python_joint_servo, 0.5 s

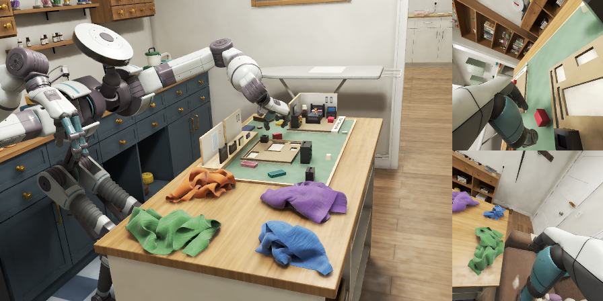R joints 132 99 -60 116 -97 93 -145, 523 -605 300, 1 0 -100, 93 -36 1, 119, tips 21 -14 152, 30 130 154, 6 130 155. L joints 149 46 -119 104 64 -104 80, 756 372 81, -32 43 -85, -78 -62 -2, 32, tips 21 -21 153, 22 -92 154, 9 -54 92. Torso joints 277. Base. Camera 1431 -1428 670, -43 83 -34, 90 44 -7
right.servo_j([2.312, 1.734, -1.049, 2.032, -1.696, 1.614, -2.524])
right.gripper.move(0.119)
right.move_thumb(0.021, -0.014, 0.152)
right.move_index(0.030, 0.130, 0.154)
right.move_middle(0.006, 0.130, 0.155)
left.servo_j([2.603, 0.804, -2.078, 1.811, 1.109, -1.817, 1.400])
left.gripper.move(0.032)
left.move_thumb(0.021, -0.021, 0.153)
left.move_index(0.022, -0.092, 0.154)
left.move_middle(0.009, -0.054, 0.092)
torso.move(0.277)
base.move(0.000, 0.000, 0.000)

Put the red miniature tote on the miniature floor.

right.servo_j([2.312, 1.734, -1.049, 2.032, -1.695, 1.614, -2.524])
left.servo_j([2.588, 0.789, -2.088, 1.784, 1.106, -1.837, 1.405])
left.gripper.move(0.034)
left.move_index(0.022, -0.095, 0.154)
left.move_middle(0.009, -0.054, 0.094)
